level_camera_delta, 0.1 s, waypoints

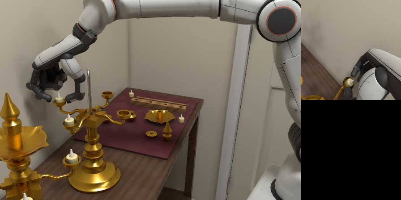R -245 384 816, 1 100 -1, -100 1 8, 21, tips 24 35 156, 24 94 157, 9 61 103, -14 58 91, -30 56 83. Base. Camera 1345, 1 42 91, 100 -2 0

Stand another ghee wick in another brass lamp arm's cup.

R500496500501500501499t500502499i500501500m500500500r500500501l500500500 B500500500
